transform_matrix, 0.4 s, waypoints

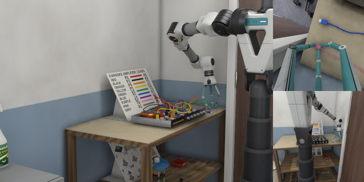R -338 -565 859, -2 15 -99, 12 -98 -15, 23, tips 0 -18 199, 15 9 199, -15 9 199. Base. Camera 1673 1065 1345, -64 -76 -15, -76 64 0
matrix: 0.992 0.122 -0.023 -0.338 0.124 -0.982 0.145 -0.565 -0.005 -0.147 -0.989 0.859; gripper: 0.023; thumb: 0.000 -0.018 0.199; index: 0.015 0.009 0.199; middle: -0.015 0.009 0.199
base: 0.000 0.000 0.000

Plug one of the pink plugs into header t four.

matrix: 0.992 0.122 -0.026 -0.339 0.124 -0.982 0.143 -0.566 -0.008 -0.145 -0.989 0.852
